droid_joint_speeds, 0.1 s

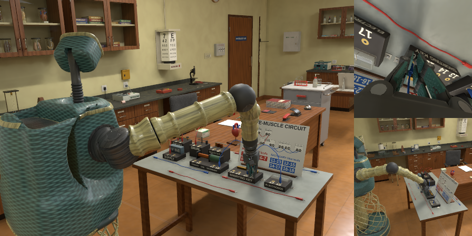R joints 115 35 29 86 -67 -33 20, 894 -345 65, 29 6 -95, -23 97 -1, 11. Torso joints 680. Base. Camera -622 -1145 817, 72 65 -24, 66 -75 -4

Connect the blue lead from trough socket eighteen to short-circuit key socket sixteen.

[0.03, 0.03, -0.05, 0.08, -0.08, 0.17, 0.11, 0.95, -0.001, 0.000, 0.000, 0.00]
